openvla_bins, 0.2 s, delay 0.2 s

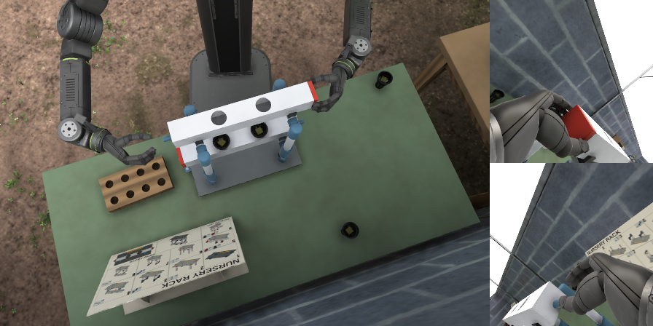R -248 -49 906, 95 -31 8, 32 92 -23, 24, tips 12 21 105, 18 58 105, 4 57 106, -10 58 102, -23 60 92. L 181 -187 942, -95 26 -16, -30 -92 27, 52, tips 14 -9 105, 17 -74 105, 3 -74 105, -11 -73 102, -23 -69 92. Base. Camera 1215, 0 -25 -97

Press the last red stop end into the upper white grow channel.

126 129 132 128 128 128 75 128 128 128 128 128 128 128 128 128 128 128 128 128 128 128 144 123 136 133 140 124 192 128 132 127 128 125 128 128 125 128 128 124 128 128 125 128 128 128 128
